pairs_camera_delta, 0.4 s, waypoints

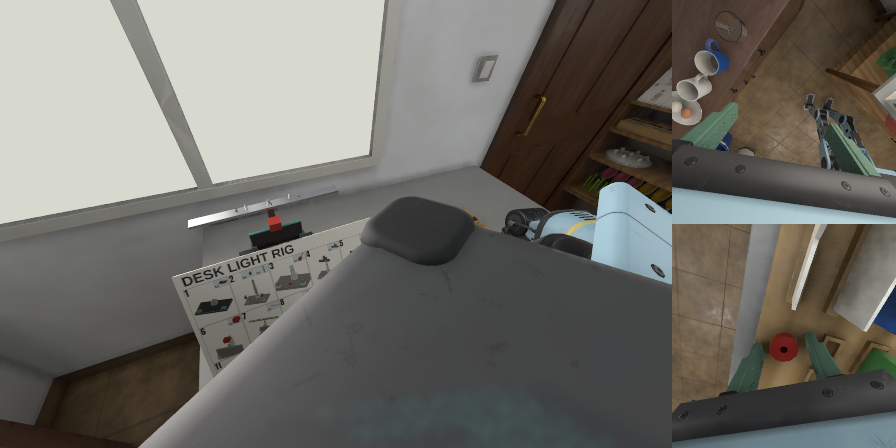R 479 148 746, -1 74 68, -77 -43 46, 52. L -560 321 -12, 0 73 68, 66 -51 55, 110. Base. Head -49 43. Camera 1441, 0 -73 -68

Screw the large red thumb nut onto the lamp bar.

R: position x=+0 y=+0 z=+0 grip=-40 | L: position x=+0 y=+0 z=+0 | base forward=+0 left=+0 turn_left=+0.0 | head pan=+0.1 tilt=+0.0
